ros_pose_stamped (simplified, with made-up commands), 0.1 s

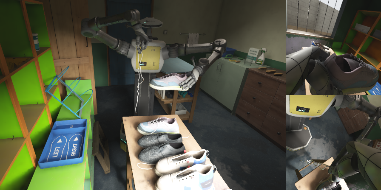R 450 -87 653, 39 -18 -91, -41 85 -34, 0, tips 18 47 134, 18 57 136, 7 49 68, -11 47 60. L 587 191 480, 0 -81 -59, -100 2 -1, 66, tips 11 -5 134, 26 -87 136, 7 -88 135, -11 -91 131. Base. Camera 1611 -123 869, -90 6 -43, 4 100 5
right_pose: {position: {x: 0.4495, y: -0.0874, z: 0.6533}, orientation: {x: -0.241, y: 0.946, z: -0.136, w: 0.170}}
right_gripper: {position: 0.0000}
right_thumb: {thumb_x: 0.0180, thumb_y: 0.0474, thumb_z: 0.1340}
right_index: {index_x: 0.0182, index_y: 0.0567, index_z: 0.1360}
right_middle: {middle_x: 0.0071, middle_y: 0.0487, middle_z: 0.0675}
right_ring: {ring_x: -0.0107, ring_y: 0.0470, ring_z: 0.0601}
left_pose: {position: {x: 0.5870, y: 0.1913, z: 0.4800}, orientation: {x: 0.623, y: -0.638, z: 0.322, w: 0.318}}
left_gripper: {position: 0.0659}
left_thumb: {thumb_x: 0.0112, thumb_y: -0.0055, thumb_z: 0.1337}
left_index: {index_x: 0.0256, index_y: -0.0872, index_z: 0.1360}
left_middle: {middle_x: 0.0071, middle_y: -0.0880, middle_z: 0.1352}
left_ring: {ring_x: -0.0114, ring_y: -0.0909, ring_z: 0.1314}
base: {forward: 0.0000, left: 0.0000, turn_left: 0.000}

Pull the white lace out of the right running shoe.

right_pose: {position: {x: 0.4377, y: -0.0488, z: 0.6898}, orientation: {x: -0.286, y: 0.931, z: -0.137, w: 0.182}}
right_thumb: {thumb_x: 0.0234, thumb_y: 0.0878, thumb_z: 0.1095}
right_index: {index_x: 0.0274, index_y: 0.0125, index_z: 0.1074}
right_middle: {middle_x: 0.0071, middle_y: 0.0483, middle_z: 0.0678}
right_ring: {ring_x: -0.0107, ring_y: 0.0464, ring_z: 0.0604}
left_pose: {position: {x: 0.5633, y: 0.2361, z: 0.5056}, orientation: {x: 0.609, y: -0.650, z: 0.318, w: 0.324}}
left_gripper: {position: 0.0511}
left_thumb: {thumb_x: 0.0152, thumb_y: -0.0575, thumb_z: 0.1207}
left_index: {index_x: 0.0229, index_y: -0.0570, index_z: 0.1290}
left_middle: {middle_x: 0.0063, middle_y: -0.0695, middle_z: 0.1313}
left_ring: {ring_x: -0.0110, ring_y: -0.0845, ring_z: 0.1311}
base: {forward: 0.0000, left: -0.0001, turn_left: 0.000}
